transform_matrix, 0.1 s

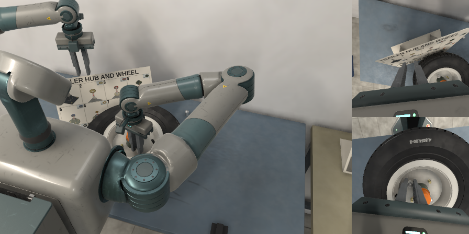R 375 -70 158, -1 0 -100, 24 97 0, 18. L 560 220 323, 0 0 -100, 34 -94 0, 27. Base. Camera -279 -412 1086, 67 20 -72, 29 -96 1
right matrix: -0.970 0.244 -0.005 0.375 0.244 0.970 0.001 -0.070 0.005 0.000 -1.000 0.158; gripper: 0.018
left matrix: 0.939 0.343 0.001 0.560 0.343 -0.939 0.003 0.220 0.002 -0.002 -1.000 0.323; gripper: 0.027
base: 0.000 0.000 0.000

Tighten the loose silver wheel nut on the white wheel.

right matrix: -0.963 0.270 -0.006 0.375 0.270 0.963 0.001 -0.069 0.006 -0.001 -1.000 0.158; gripper: 0.033
left matrix: 0.939 0.343 0.001 0.560 0.343 -0.939 0.003 0.220 0.002 -0.003 -1.000 0.323
